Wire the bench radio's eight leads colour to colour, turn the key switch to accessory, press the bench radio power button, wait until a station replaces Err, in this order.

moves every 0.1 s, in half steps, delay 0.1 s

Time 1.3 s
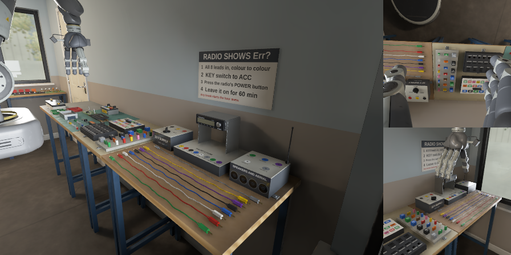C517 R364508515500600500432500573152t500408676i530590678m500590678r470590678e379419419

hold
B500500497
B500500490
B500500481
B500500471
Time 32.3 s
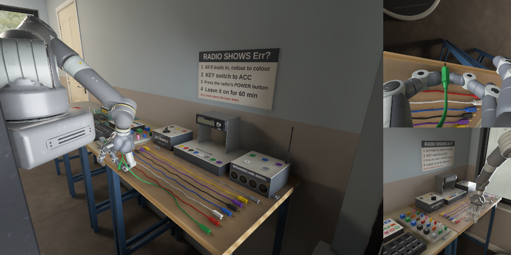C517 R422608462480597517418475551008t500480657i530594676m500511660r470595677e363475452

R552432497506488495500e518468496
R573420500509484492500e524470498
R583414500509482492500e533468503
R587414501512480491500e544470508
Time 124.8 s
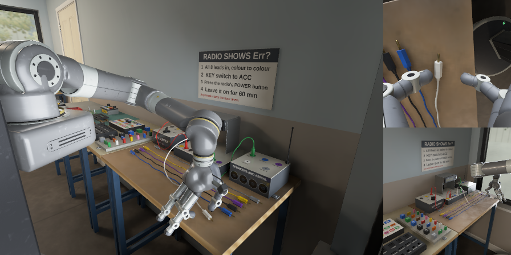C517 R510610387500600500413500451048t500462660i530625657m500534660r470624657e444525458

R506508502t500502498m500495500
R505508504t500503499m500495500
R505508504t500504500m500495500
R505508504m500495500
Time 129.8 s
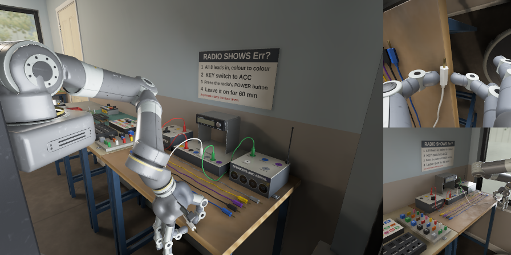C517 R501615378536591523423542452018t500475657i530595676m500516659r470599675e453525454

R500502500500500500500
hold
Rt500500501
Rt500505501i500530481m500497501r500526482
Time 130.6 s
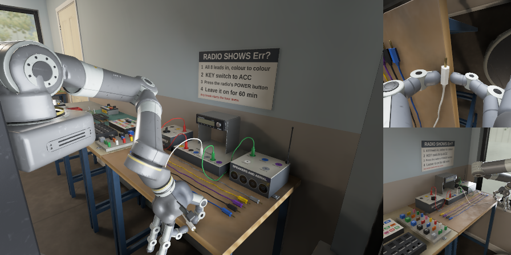C517 R501615378536590523424543452015t500477658i530624657m500516661r470624658e453525454

Rt500504498i500497502m500494497r500496503
Ri500495504r500494505
Ri500494505r500493506e518476496
Ri500492506r500493506e534454491
Rr500495504e539444489
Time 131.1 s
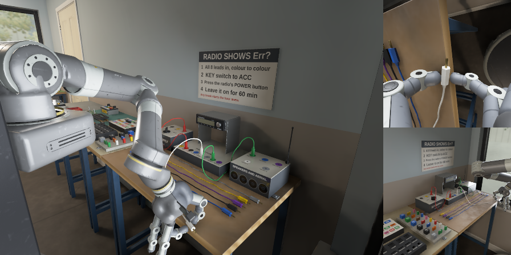C517 R501615378536590523424543452014t500477658i530619662m500515660r470618663e457520453

Rr500499501e541442483
Ri500497502r500501499e545436477
Re541440476
Rr500501499e541444473
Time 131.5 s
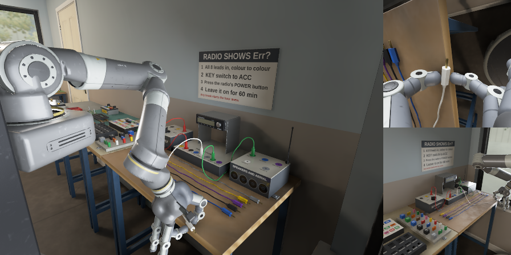C517 R501615378536590523424543452014t500477657i530613666m500515660r470615665e466506449

Re537442471
Re544432463
Re539442459
Re536444460
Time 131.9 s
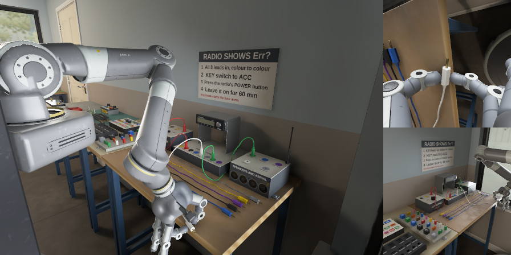C517 R501615378536590523424543452013t500478657i530612667m500514660r470614666e475493441

R500504500e535448454
Re532450454
Re530450450
Re528454451
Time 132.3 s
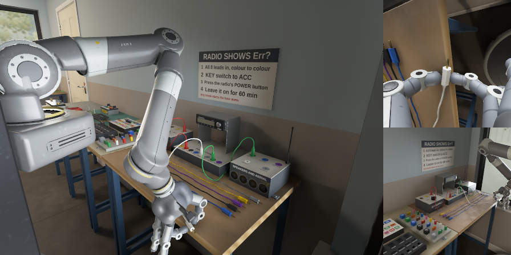C517 R501615378536590523424543452013t500478657i530612667m500514660r470614666e480485434

R500494500
R497484500499496504500
R490480503496480509500t500503499m500495498
R484480505491462516500t500504499i500497502m500494498r500502498
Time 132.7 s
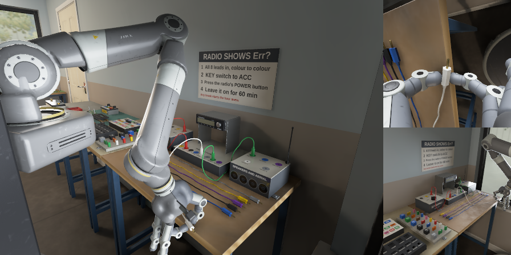C517 R500613378534591523425541449010t500479657i530612667m500512659r470614666e482476429

R480484507486448522500i500496503m500494497r500501499
R476486509485438526500t500505498i500494504m500493497r500501499
R473488509484434528500t500506498i500494504m500492496r500501499
R471490511484434528500i500495503m500491496r500501499
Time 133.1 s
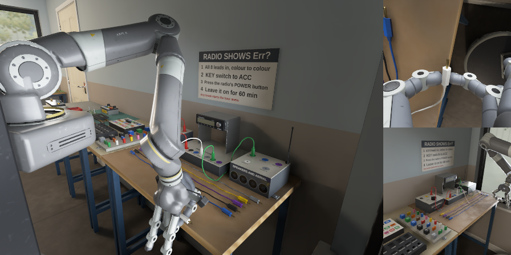C517 R494609379508597522448523418008t500480657i530607670m500512660r470610669e474477438

R469494511484434528500t500506497i500495503m500490495r500501499
R465500513482434527500
R457512513482434527500t500507497i500495502m500489495r500502499
R452520514484434528500
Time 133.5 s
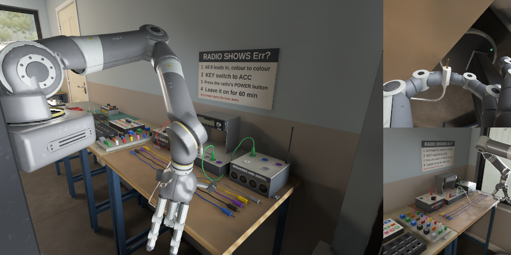C517 R488608381483598509486506401008t500481657i530603673m500512660r470606671e465483448

R455526513484436528500i500496502r500502499
R462528514485440526500i500496502m500489494e422564549
R475526513487450520500
R491524511491464516500
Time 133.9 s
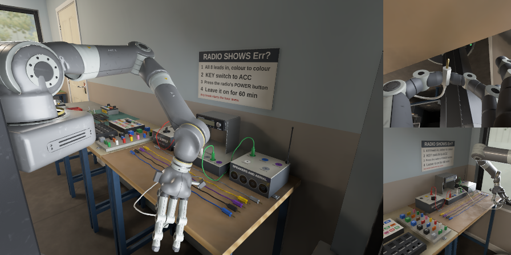C517 R477614384464591480540496408007t500481657i530597675m500512660r470608671e445499461

R499516504496482509500
hold
R500500500
R500498500500500500500
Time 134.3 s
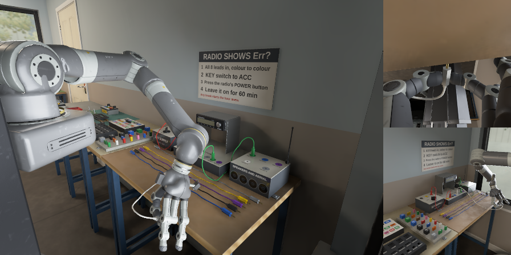C517 R476616384462588473551496414007t500481657i530596676m500512660r470607671e443502461

hold
R502500501
R506500509
R511498516
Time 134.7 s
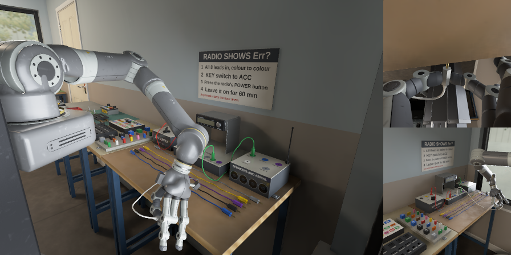C517 R477616385461588472551495414007t500481657i530596676m500512660r470607671e443502461

R513488513498496493500
R515478507497494485500
R517476508496494482500
R517478511495494484500
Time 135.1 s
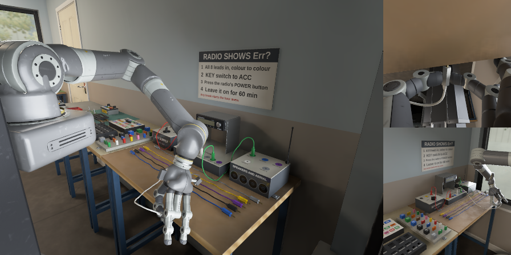C517 R480613387469590470553490416007t500481657i530596676m500512660r470607671e436499464

R519482515495496484500
R518486519496496482500
R517490518496494482500
R516494515495496484500
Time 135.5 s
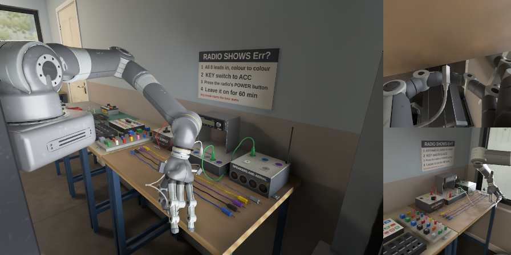C517 R484610390480592466554482418007t500481657i530596676m500512660r470607671e429498466

R510496510496498489500
R503492502t500506497i500499500m500490495r500501499
R503480500500502500500t500504499i500498501m500493497
R506466502502510501500i500501500m500494497e503482500
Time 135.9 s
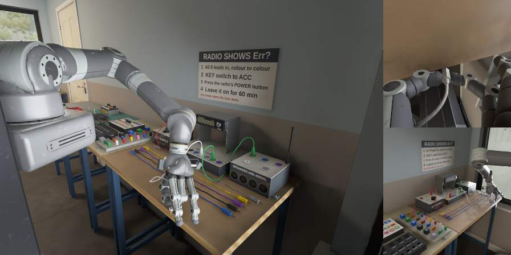C517 R486608392489592463554475420007t500481657i530595676m500512660r470606671e422498467

R520446513503526500500i500503499r500505497e522462494
R535430524504544498500
R550418530505556496500t500505498i500500499m500492496r500505497
R556414535505562496500t500506497i500499500m500491495
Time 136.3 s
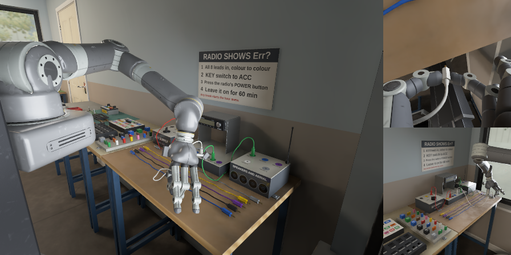C517 R491595396482594470532476408008t500481658i530597676m500512660r470607671e430485464

R559412538504564498500m500490495
R559414538504564498500t500507496i500499501m500489494e556434463
R561426539505564496500m500488493r500499500
R564440544505564496500
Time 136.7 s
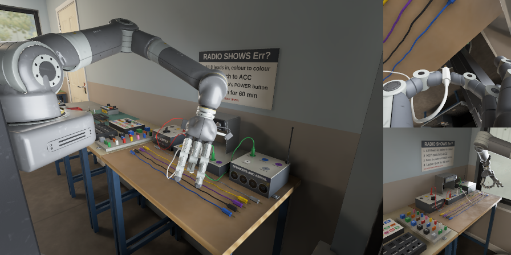C517 R504575405473595484483479404007t500481658i530596676m500512660r470609670e443469455

R569458548507564498500
R575472550506564495500r500495503
R577480551506564495500r500493504
R574480554506564495500
